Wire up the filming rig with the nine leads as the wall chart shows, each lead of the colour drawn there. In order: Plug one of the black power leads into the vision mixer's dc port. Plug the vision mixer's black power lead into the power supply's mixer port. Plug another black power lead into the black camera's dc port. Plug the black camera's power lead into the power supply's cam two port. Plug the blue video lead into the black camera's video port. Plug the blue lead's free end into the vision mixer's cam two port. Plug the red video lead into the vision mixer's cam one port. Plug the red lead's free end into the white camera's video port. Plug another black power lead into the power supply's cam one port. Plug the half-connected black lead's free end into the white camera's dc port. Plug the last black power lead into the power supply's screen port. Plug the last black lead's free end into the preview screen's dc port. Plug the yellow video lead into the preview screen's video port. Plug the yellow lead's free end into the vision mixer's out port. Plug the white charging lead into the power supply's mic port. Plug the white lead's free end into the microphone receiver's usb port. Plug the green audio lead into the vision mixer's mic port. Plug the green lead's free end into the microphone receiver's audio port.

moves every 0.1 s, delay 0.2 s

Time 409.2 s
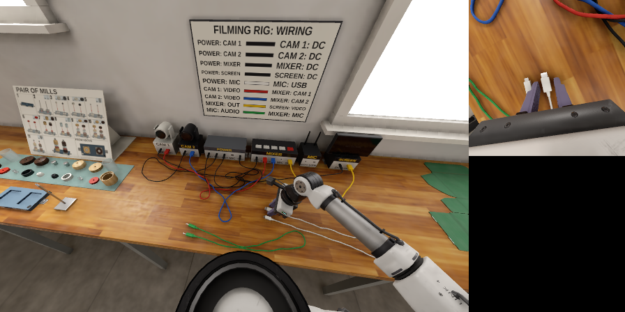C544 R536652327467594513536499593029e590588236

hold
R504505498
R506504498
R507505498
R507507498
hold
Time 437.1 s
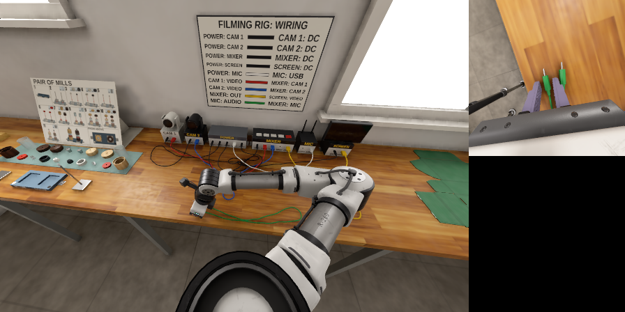C544 R461650324465593508523500597024e569582305

R504504500500500498476
hold
R504503499
hold
R503503501
hold
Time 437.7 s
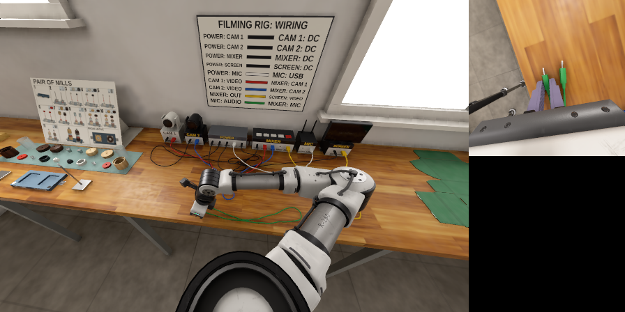C544 R461649324466594508523500597011e570582305

R502501501
R501492501
R501480501
R500470500
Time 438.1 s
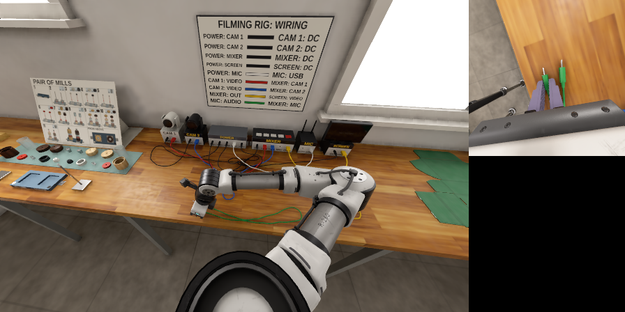C544 R462649324466594508523500597010e570581305

R503467502500501500500e503478496
R511469511500505500500
R521473521500509500500
R531484531500514501500
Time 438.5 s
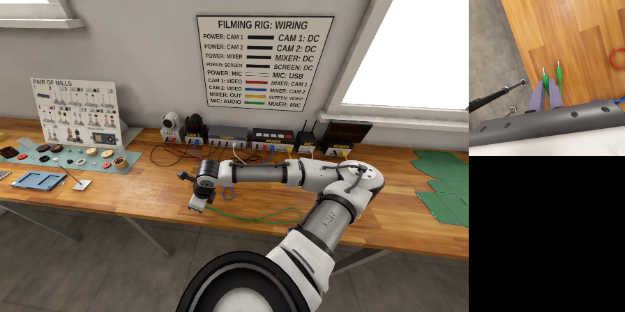C544 R463638325467594509524500597010e570576304

R538493538500517501500
R542499542500518500500e517499475
R542500542500518500500e513497479
R542500542501518500500e509496483
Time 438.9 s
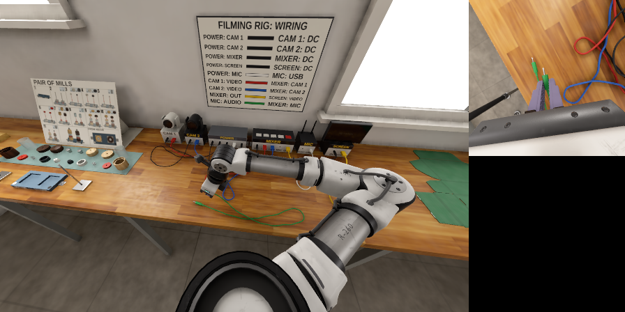C544 R476633338468594514543501590010e576573296

R543500542501519500500
R544500541501519499500
R544499540500519500500
R545499539500520500500
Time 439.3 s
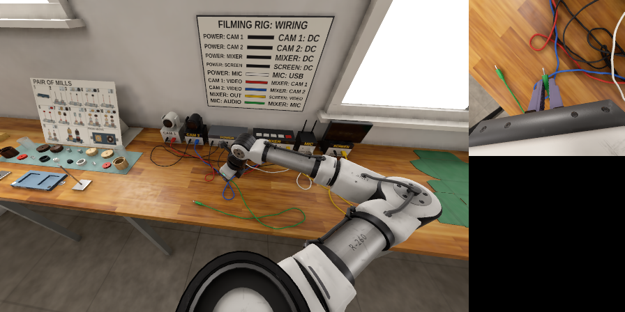C544 R493632354473594522564500577010e581571288

R547499537501521500500e503497493
R549500535501522499500e502494495
R550499533501522499500
R551499531501523500500
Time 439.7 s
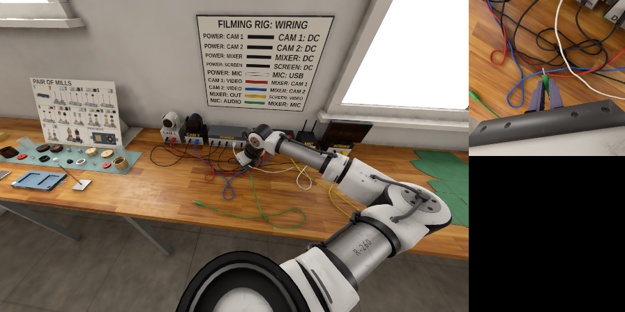C544 R512632370480594529583501556010e582572285

R553500529501524500500e502499496
R554499527501525500500e500496499
R555499526501525499500e499497502
R554499526501524499500e498499504
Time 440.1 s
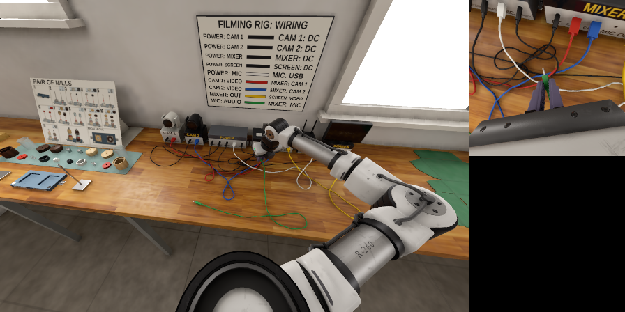C544 R533632382490594534596501527010e583572284

R552501526501523500500e496501509
R540510525501518500500e494505513
R526519524501511499500
R512523520501505499500
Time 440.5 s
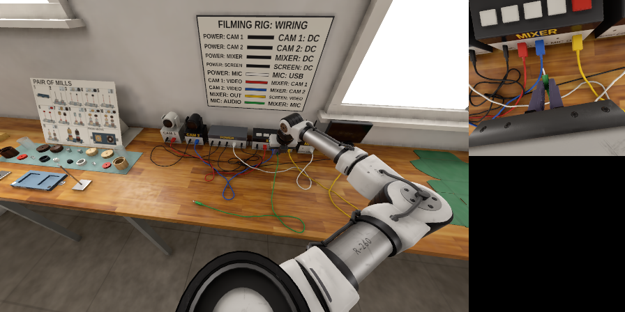C544 R554633392501594535600501494010e582571285

R504521516
R501512509
R500505503
hold
